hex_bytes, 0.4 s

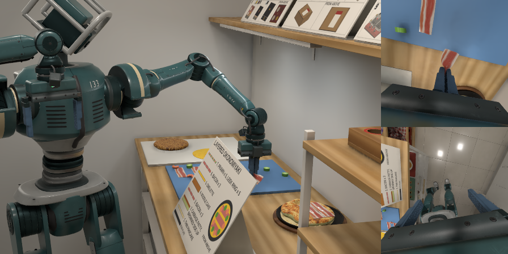R -333 314 1178, 0 100 0, -82 0 -58, 110. L 226 615 1677, -1 100 0, 98 1 19, 3. Base. Camera 711, 0 25 97, 100 0 0

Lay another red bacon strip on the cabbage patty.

8008008008008008000002CAA037FB800800800FFF800800800
